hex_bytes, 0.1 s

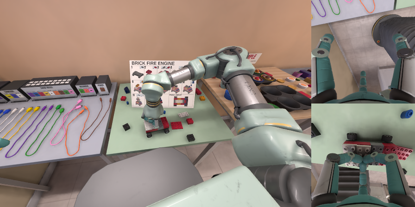R -10 465 317, 0 100 0, 98 0 -21, 2, tips 0 -10 130, 8 4 130, -8 4 130. L -433 237 67, 0 100 0, 88 0 47, 142, tips 0 82 147, 71 -41 147, -71 -41 147. Base. Head -18 45. Camera 527, 0 71 71, 100 0 0

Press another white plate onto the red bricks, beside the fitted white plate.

800807843800800800F1E8008008008008008008008008007FC7FE7FF800800800000800800800800800800800800800800800800800800
